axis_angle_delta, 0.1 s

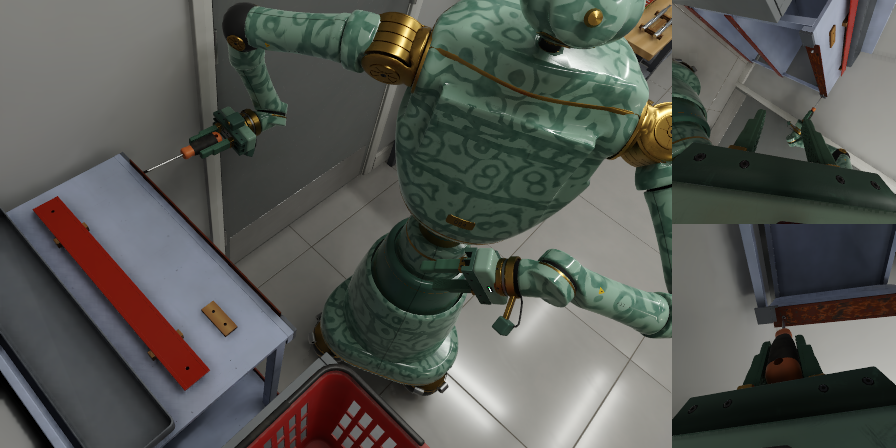R 130 -606 905, 87 -49 3, 49 86 -10, 33. L 334 -35 1036, -4 -80 -60, 7 -60 80, 50. Base. Camera 870 -167 1838, -58 -7 -81, -31 94 14

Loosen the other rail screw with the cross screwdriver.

right position: -0.4 0.3 0.1; rotation: 0.87 -0.50 0.04 12.4; gripper: 0.0
left position: 0.1 0.0 0.0
